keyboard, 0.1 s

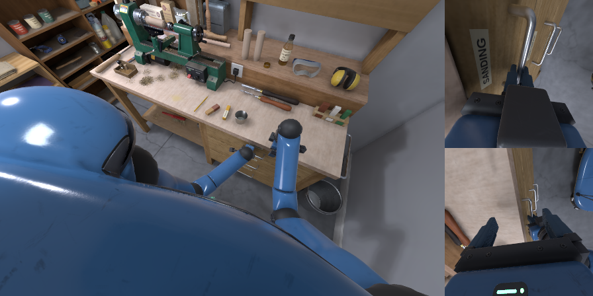R 263 639 362, 12 96 25, -43 28 -86, 94. L 167 843 428, 24 85 47, -39 52 -76, 12. Base. Camera 902, 0 88 48, 100 0 0

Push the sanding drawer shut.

L> a1 s3 z24
